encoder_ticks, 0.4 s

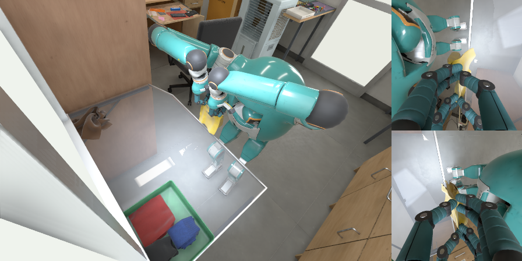R joints 121 75 -63 128 134 -94 -85, 295 -139 1001, -33 9 -94, -93 14 34, 0, tips 0 -8 145, 12 6 145, -12 5 147. L joints 154 40 -98 104 -32 73 72, 301 -57 1001, -34 -4 -94, 93 -15 -33, 0, tips 0 2 144, 12 2 144, -12 -3 147. Torso joints 377. Base. Camera 814 227 1574, -50 -38 -78, -71 69 12
3425,2905,1336,3508,3578,981,1077,0,0,-8,145,12,6,145,-12,5,147,3803,2499,932,3236,1682,2879,2872,0,0,2,144,12,2,144,-12,-3,147,377,0,0,2048

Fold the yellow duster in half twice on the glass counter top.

3380,2910,1333,3566,3593,1027,1076,0,0,15,132,12,-9,138,-12,-13,137,3762,2495,948,3296,1690,2841,2928,0,0,-18,131,12,14,137,-12,16,136,377,0,0,2048
